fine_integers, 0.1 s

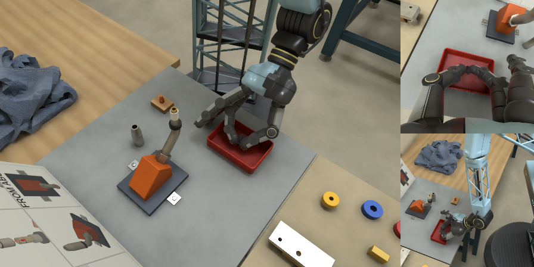R 613 179 37, 66 -22 -72, -21 -97 11, 4, tips 0 -14 175, 30 95 177, 0 14 177, -30 94 177. Camera 1002 202 564, -57 -18 -80, -31 95 1
61260,17887,3652,27445,-2300,10905,424,0,-1372,17450,3034,9471,17673,0,1382,17693,-3034,9430,17670

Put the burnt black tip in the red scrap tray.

61272,17874,3652,27446,-2467,10964,0,0,28,16850,3034,9463,17679,0,-1018,16593,-3034,9424,17675
